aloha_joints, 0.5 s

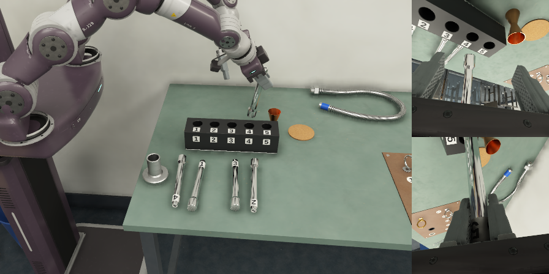R joints -21 48 -1 75 26 23 -10, 641 80 270, 48 37 -79, -26 92 27, 23. L joints 15 34 20 78 43 46 -110, 572 213 224, 28 -44 -85, 89 45 7, 94. Torso joints 771. Base. Camera 577 -874 812, -9 78 -62, 99 10 -2
[0.265, 0.595, 0.344, 1.363, 0.755, 0.810, -1.917, 1.00, -0.374, 0.833, -0.010, 1.309, 0.448, 0.405, -0.176, 0.25, 0.771, 0.000, 0.000, 0.000]

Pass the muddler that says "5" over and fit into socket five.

[0.263, 0.602, 0.336, 1.357, 0.724, 0.805, -1.888, 1.00, -0.504, 1.085, -0.110, 0.999, -0.196, 0.522, 0.319, 0.00, 0.771, 0.000, 0.000, 0.000]
